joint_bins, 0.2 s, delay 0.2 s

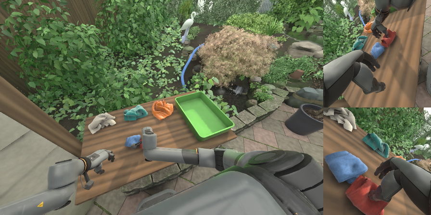R joints 16 26 -62 96 -14 -68 79, 497 -45 48, 6 0 -100, 99 -10 6, 48, tips 17 14 124, 26 78 125, 6 78 125, -15 78 121. L joints 44 88 -97 134 9 -28 61, 374 191 125, -6 6 -100, -76 64 9, 44, tips 17 -16 123, 26 -77 125, 6 -77 125, -15 -77 121. Torso joints 771. Base. Camera 125 -26 745, 64 -23 -73, -33 -94 0

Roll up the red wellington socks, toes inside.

128 128 130 133 129 122 127 138 128 128 128 128 128 128 128 128 128 128 128 128 128 128 128 128 128 128 128 119 128 128 128 128 128 128 128 128 128 128 128 128 128 128 128 128
